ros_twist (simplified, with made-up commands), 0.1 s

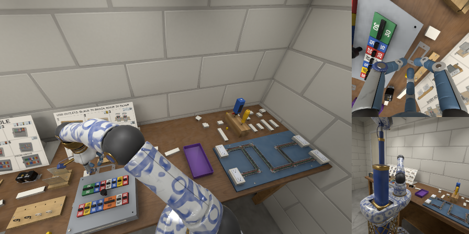R 445 435 993, 0 0 -100, 100 1 0, 18, tips 0 -17 146, 15 9 146, -14 9 146. Base. Camera 21 130 1624, 72 -18 -67, -25 -97 0

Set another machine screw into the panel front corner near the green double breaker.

twist: {linear: {x: 0.202, y: -0.064, z: -0.063}, angular: {x: 0.00, y: 0.00, z: 0.00}}
gripper: {position: 0.018}
thumb: {thumb_x: 0.000, thumb_y: 0.000, thumb_z: 0.000}
index: {index_x: 0.000, index_y: 0.000, index_z: 0.000}
middle: {middle_x: 0.000, middle_y: 0.000, middle_z: 0.000}
cmd_vel: {linear: {x: 0.000, y: 0.000}, angular: {z: 0.00}}
